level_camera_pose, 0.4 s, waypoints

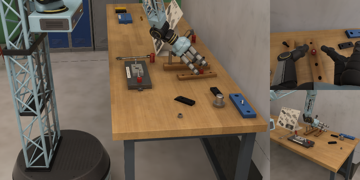R 340 684 1624, 79 61 -9, -9 -4 -100, 40, tips 0 -33 176, 30 124 157, 0 30 178, -30 122 159. Base. Camera 775, 0 47 89, 100 1 0
R585671656579561491491496400040t500500500i500500500m500500500r500500500 B500500500

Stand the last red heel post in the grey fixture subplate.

R586673656579560491491497400040t500501500i500500501r500502498
